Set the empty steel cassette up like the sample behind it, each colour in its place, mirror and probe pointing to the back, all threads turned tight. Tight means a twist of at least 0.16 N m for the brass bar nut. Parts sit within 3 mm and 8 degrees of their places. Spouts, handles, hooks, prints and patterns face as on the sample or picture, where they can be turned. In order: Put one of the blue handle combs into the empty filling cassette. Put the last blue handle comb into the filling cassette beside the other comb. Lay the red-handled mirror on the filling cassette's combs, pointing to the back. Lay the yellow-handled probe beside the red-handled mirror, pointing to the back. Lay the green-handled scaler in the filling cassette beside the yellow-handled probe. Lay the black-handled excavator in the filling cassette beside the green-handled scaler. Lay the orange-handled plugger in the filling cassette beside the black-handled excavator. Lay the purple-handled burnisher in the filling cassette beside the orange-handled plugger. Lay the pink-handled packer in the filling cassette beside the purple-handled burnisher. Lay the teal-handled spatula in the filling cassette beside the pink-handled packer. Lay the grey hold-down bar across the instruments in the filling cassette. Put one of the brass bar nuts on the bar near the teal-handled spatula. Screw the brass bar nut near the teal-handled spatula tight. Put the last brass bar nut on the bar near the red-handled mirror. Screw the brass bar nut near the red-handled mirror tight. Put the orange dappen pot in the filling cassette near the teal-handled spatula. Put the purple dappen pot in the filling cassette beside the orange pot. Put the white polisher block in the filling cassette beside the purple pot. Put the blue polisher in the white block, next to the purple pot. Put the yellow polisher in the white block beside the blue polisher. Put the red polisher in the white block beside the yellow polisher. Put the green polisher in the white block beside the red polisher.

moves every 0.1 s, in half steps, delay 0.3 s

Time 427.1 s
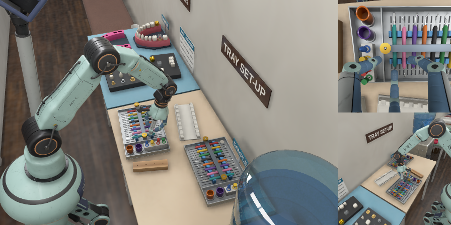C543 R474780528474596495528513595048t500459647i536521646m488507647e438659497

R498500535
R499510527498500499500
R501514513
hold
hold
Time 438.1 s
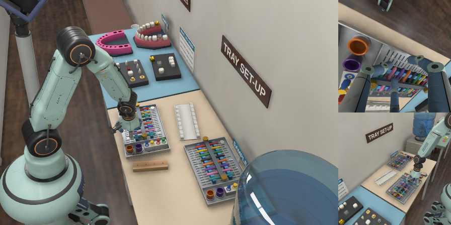C543 R447781524493597525479474594048t500486647i536521646m465520646e421642486

hold
R506488500
R518476501
R546474515
R573480529
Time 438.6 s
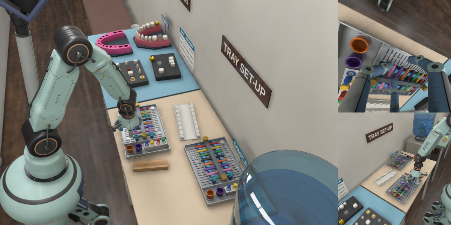C543 R448779524493597525480474594048t500486647i536521646m465520646e419641485

R587494539
R590506542
R580516539
R563522533501500498500
R540522522
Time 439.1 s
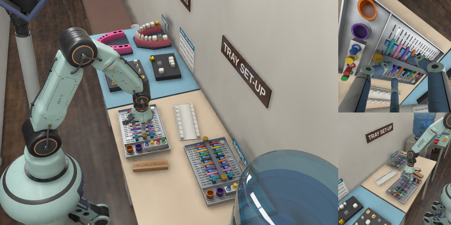C543 R466775532492597524480474594048t500486647i536521646m465520646e426646488

R520518512
R507510504
hold
hold
hold
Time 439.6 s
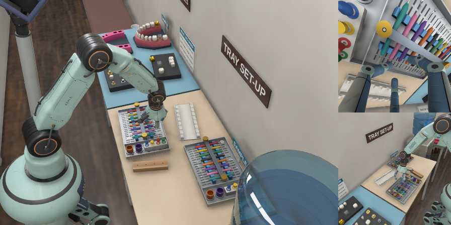C543 R476780537493597525479474594048t500486647i536521646m465520646e434653492

hold
R499504502
R501508504
R501512504
R499514502
R496510499
R492506498
